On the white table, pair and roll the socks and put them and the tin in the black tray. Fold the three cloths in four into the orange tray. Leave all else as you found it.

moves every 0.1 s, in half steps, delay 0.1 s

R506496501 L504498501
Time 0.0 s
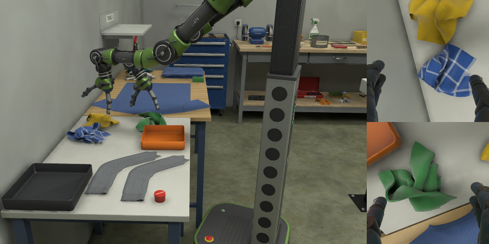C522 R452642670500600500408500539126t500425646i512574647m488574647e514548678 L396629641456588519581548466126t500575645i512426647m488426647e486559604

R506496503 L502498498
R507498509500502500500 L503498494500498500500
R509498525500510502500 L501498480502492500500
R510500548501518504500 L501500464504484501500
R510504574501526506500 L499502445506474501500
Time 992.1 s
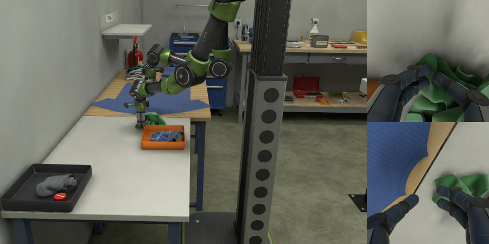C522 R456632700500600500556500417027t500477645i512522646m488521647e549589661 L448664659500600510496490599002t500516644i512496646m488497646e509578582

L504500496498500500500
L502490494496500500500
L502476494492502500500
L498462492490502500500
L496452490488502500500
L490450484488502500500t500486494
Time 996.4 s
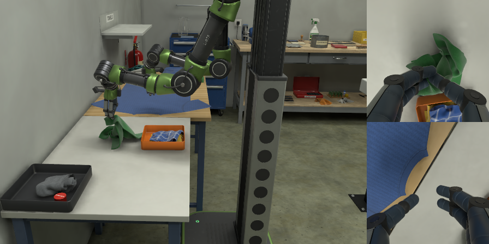C522 R456632700500600500556500417027t500477645i512522646m488521647e549589661 L420631607487599506522497597000t500510642i512504643m488497647e506582563

L500430502510494520500
L500430502510494520500
L500430504510494520500
L500432504510496520500
L498430504512496520500
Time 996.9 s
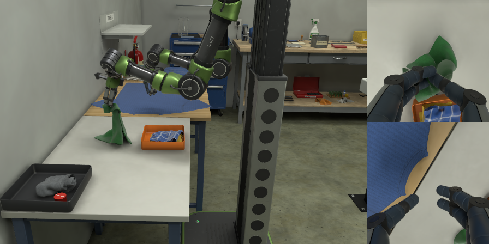C522 R456632700500600500556500417027t500477645i512522646m488521647e549589661 L419617608474596511519493598000t500510642i512504643m488497647e511584561

L498432504512496520500
L498430504512494522500
L500430504510494522500
L500430506510494522500
L500432504512496520500
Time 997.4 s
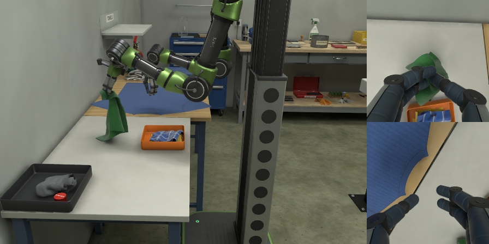C522 R456632700500600500556500417027t500477645i512522646m488521647e549589661 L418603610459589518517488598000t500510642i512504643m488497647e516585560

L498432504512496520500
L500436502512496520500
L498436502512494520500t500486493
L500438502512496520500
L498436502512496520500
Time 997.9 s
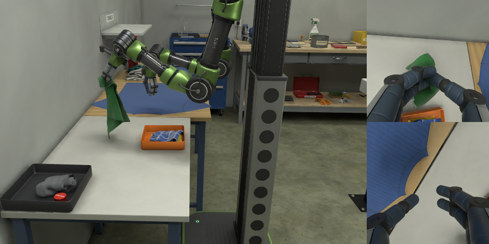C522 R456632700500600500556500417027t500477645i512522646m488521647e549589661 L417587611444580524515481597000t500510642i512504643m488497647e519586559

L498438502512496520500
L498440502512496520500
L500446502512496518500
L500452500510496516500
L500466500
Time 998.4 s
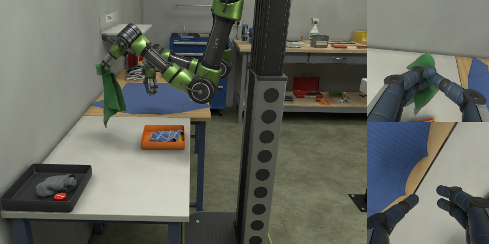C522 R456632700500600500556500417027t500477645i512522646m488521647e549589661 L416575611434569529515475596000t500510642i512504643m488497647e521587559

L500478500504498506500m500517491
hold
hold
L502498498500500502500
hold
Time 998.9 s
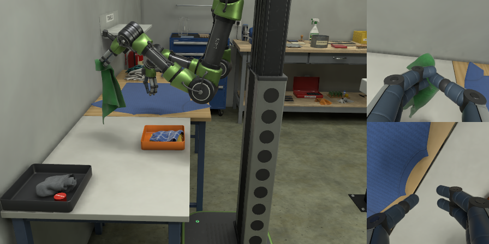C522 R456632700500600500556500417027t500477645i512522646m488521647e549589661 L416572612432567529515474595000t500510642i512504643m488497647e521587559

hold
hold
hold
hold
L504498500
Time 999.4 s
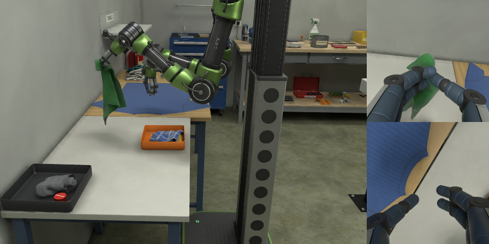C522 R456632700500600500556500417027t500477645i512522646m488521647e549589661 L416572611431567529515474595000t500510642i512504643m488497647e521587558

hold
hold
hold
hold
hold
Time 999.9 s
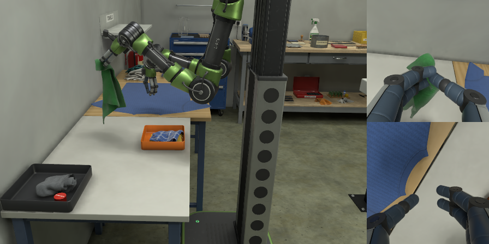C522 R456632700500600500556500417027t500477645i512522646m488521647e549589661 L416572612431567529515474595000t500510642i512504643m488497647e521587558

hold
hold
hold
hold
hold
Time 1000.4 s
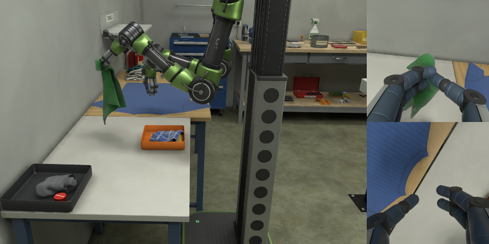C522 R456632700500600500556500417027t500477645i512522646m488521647e549589661 L416572612431567529515474595000t500510642i512504643m488497647e521587558

hold
hold
hold
hold
hold
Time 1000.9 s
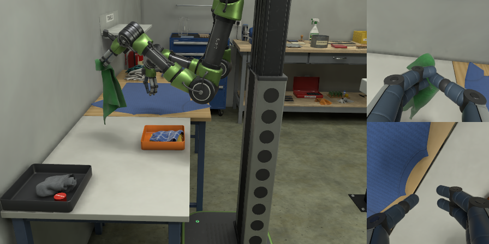C522 R456632700500600500556500417027t500477645i512522646m488521647e549589661 L416572612431567529515474595000t500510642i512504643m488497647e521587558

hold
R504498498500500502500t500494500i500506500m500506500
R504496494498500504500t500491500i500509500m500510500
R506492486494498508500m500509500
R508488476490496514500t500495500
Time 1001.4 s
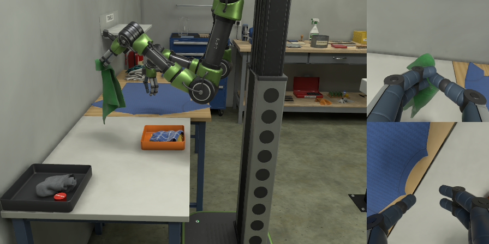C522 R457632699498600499557500418042t500470646i512529647m488529647e550589661 L416572612431567529515474595000t500510642i512504643m488497647e521587558

R510484466486496520500
R511480458484496526500i500501500
R511478454482494528500
R513478454482494530500
R511478454482494530500
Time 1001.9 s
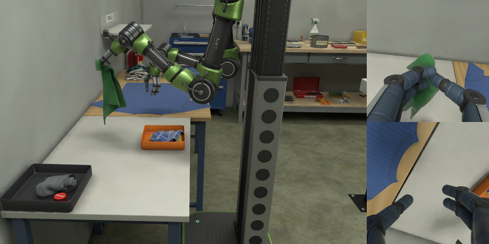C522 R458628691483598489559501419046t500468646i512530647m488531647e558587658 L416572612431567529515474595000t500510642i512504643m488497647e521587558

R512480460484496526500
R508486472488498518500
hold
hold
hold
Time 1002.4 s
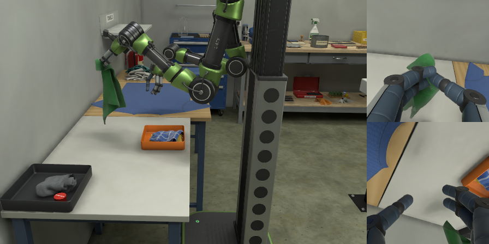C522 R459625685469593480561503421046t500468646i512531647m488531647e568585654 L416572611431567529515474595000t500510642i512504643m488497647e521587559

hold
hold
hold
hold
hold
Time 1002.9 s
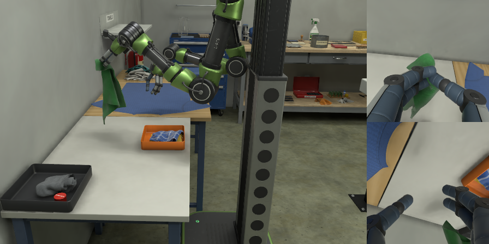C522 R459625685469593480561503421046t500468646i512531647m488531647e568585654 L416572612431567529515474595000t500510642i512504643m488497647e521587559

hold
hold
hold
hold
hold
hold
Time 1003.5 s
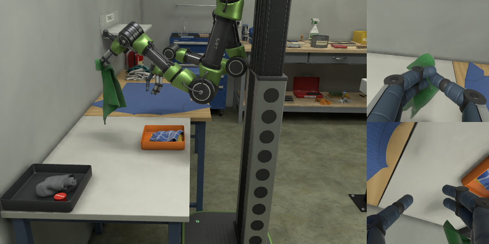C522 R459625685469593480561503421046t500468646i512531647m488531647e568585654 L416572612431567529515474595000t500510642i512504643m488497647e521587559

hold
hold
hold
R500498496
R498498490
R494496474500502502500
